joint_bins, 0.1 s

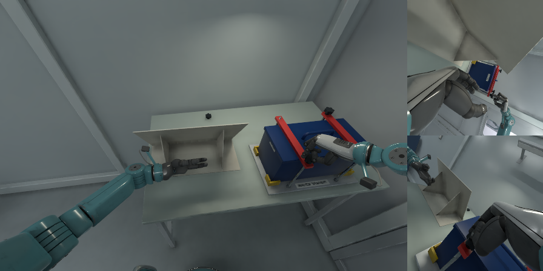R joints 12 54 -12 96 92 -46 -40, 485 -322 950, 20 28 -94, 75 57 33, 0, tips 21 44 80, 17 50 125, 6 44 75. L joints 27 21 -42 60 135 -54 36, 465 35 921, -7 -87 48, -52 45 73, 40, tips 15 -20 124, 22 -74 125, 4 -74 125. Torso joints 382. Base. Head 3 48. Camera 123 5 1437, 67 3 -74, 5 -100 0

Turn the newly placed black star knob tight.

134 126 128 118 135 119 115 0 128 128 128 128 128 128 128 128 128 128 128 128 128 128 128 128 106 128 128 128 128 128 128 128 128 128 128 128 128 128 128 128
